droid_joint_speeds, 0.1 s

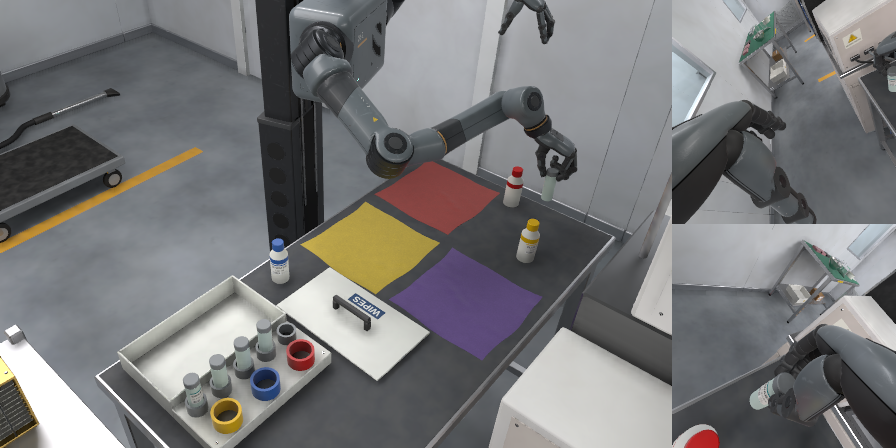R joints 50 35 -53 96 32 -73 51, 651 -41 141, 1 0 -100, 98 20 1, 21, tips 17 27 123, 25 65 125, 6 64 124, -13 42 57. L joints 57 114 -38 141 89 -63 57, 478 267 360, -1 -1 -100, -100 0 1, 96, tips 17 13 122, 29 -106 123, 6 -107 125, -18 -107 121. Torso joints 690. Base. Camera 700 -1469 1039, -32 71 -63, 91 41 0

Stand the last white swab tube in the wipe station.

[0.10, 0.24, 0.31, 0.35, 0.30, -0.36, -0.12, 0.94, 0.000, 0.000, 0.000, 0.000, 0.000, 0.000, 0.000, 0.000, 0.000, 0.000, 0.000, 0.000, 0.00, -0.02, 0.01, 0.00, -0.01, -0.02, 0.01, 0.00, 0.000, 0.000, 0.000, 0.000, 0.000, 0.000, 0.000, 0.000, 0.000, 0.000, 0.000, 0.000, 0.000, 0.000, 0.000, 0.00]
